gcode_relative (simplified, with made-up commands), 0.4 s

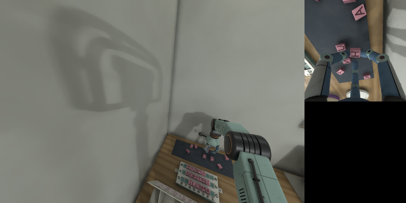R 581 -281 48, 0 0 -100, 28 -96 0, 26, tips 0 -22 147, 19 11 146, -16 9 145. Base. Camera 66 203 742, 90 -7 -44, -7 -100 0

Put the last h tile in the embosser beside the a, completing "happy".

G91 G1 X-74.9 Y39.4 Z14.5 A-0.1 B0.2 C6.0 S11.0
